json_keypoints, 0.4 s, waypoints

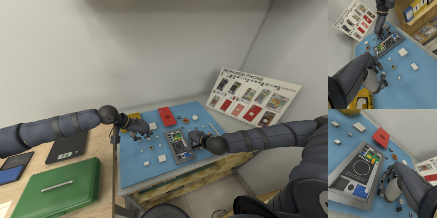R 398 -250 892, 5 0 -100, 100 -2 5, 4, tips 17 33 106, 18 60 108, 6 44 69, -10 40 61, -21 40 55. L 452 9 968, 0 0 -100, -7 100 0, 4, tips 17 -33 107, 18 -61 108, 6 -43 74, -10 -41 66, -21 -39 59. Base. Camera 131 -20 1457, 71 -18 -68, -24 -97 0
{"right": {"points": [392.5, -249.5, 1012.4, 386.3, -249.5, 891.9, 410.1, -250.0, 893.1], "thumb": [17.4, 32.9, 106.3], "index": [18.1, 59.8, 107.9], "middle": [6.4, 43.8, 69.2], "ring": [-9.6, 40.2, 61.1], "little": [-21.0, 40.1, 55.2]}, "left": {"points": [451.7, 8.4, 1088.4, 450.9, 20.7, 968.5, 452.6, -3.4, 968.4], "thumb": [17.2, -32.9, 106.6], "index": [18.0, -61.0, 107.8], "middle": [5.8, -43.1, 73.7], "ring": [-9.6, -40.7, 65.7], "little": [-21.1, -38.7, 59.3]}, "base": [0.0, 0.0, 0.000]}

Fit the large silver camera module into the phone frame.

{"right": {"points": [391.0, -249.6, 1034.8, 386.6, -249.7, 914.5, 407.0, -250.1, 915.5], "thumb": [17.4, 35.6, 105.2], "index": [18.9, 57.3, 106.6], "middle": [6.4, 43.7, 67.2], "ring": [-10.6, 41.8, 58.3], "little": [-21.3, 40.3, 53.6]}, "left": {"points": [451.7, 8.3, 1088.5, 450.8, 20.7, 968.5, 452.6, -3.5, 968.5], "thumb": [17.1, -33.0, 106.5], "index": [18.3, -60.4, 107.7], "middle": [5.7, -43.2, 74.0], "ring": [-9.7, -40.7, 65.8], "little": [-21.7, -39.3, 59.3]}}
